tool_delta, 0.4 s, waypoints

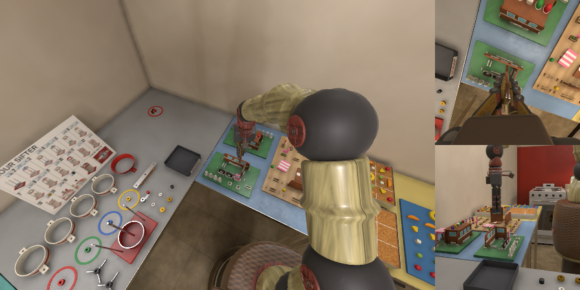R 118 738 490, 1 100 0, 100 -1 -3, 6. Base. Camera 935, 0 81 59, 100 0 0

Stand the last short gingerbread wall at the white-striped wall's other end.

R519433503501499541501 B500500500
